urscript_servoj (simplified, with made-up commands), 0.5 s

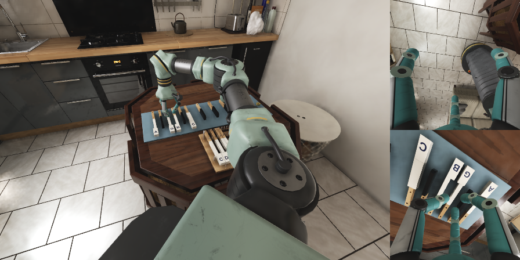R joints 94 61 -96 69 -121 107 103, 524 -513 840, -1 0 -100, 62 78 -1, 26, tips 0 -21 147, 18 10 146, -18 10 147. L joints 122 24 -99 78 -106 124 -80, 524 136 1081, 0 0 -100, 0 -100 0, 142, tips 0 82 147, 71 -41 147, -71 -41 147. Torso joints 255. Base. Head -56 43. Camera 73 -70 1296, 41 -61 -68, -83 -56 0
right: servoj([1.6325, 1.0640, -1.6804, 1.2087, -2.1149, 1.8641, 1.7910])
right: rq_move(208)
right: set_thumb([0.000, -0.021, 0.147])
right: set_index([0.018, 0.010, 0.146])
right: set_middle([-0.018, 0.010, 0.147])
left: servoj([2.1256, 0.4262, -1.7353, 1.3615, -1.8510, 2.1668, -1.3924])
left: rq_move(0)
left: set_thumb([0.000, 0.082, 0.147])
left: set_index([0.071, -0.041, 0.147])
left: set_middle([-0.071, -0.041, 0.147])
set_torso([0.255])
set_base([0.000, 0.000, 0.0000])
set_head([-0.9779, 0.7493])

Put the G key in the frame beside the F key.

right: servoj([1.5516, 1.0085, -1.6540, 1.1107, -2.0896, 1.7773, 1.7898])
right: rq_move(209)
right: set_middle([-0.018, 0.011, 0.147])
left: servoj([2.1260, 0.4270, -1.7349, 1.3628, -1.8504, 2.1671, -1.3916])
